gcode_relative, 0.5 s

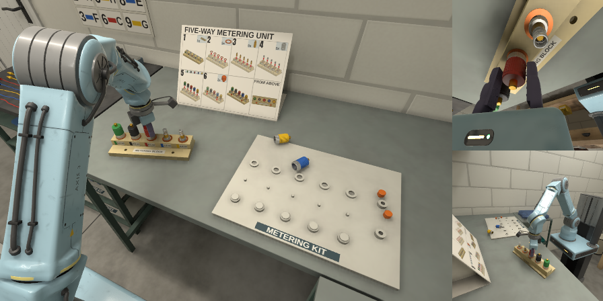R 573 195 76, 2 0 -100, -48 -88 -1, 37. Base. Camera 118 -313 599, 63 33 -70, 42 -91 -5

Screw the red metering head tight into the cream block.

G91 G1 X3.3 Y-0.2 Z0.1 A-0.1 B0.4 C8.3 S37.3
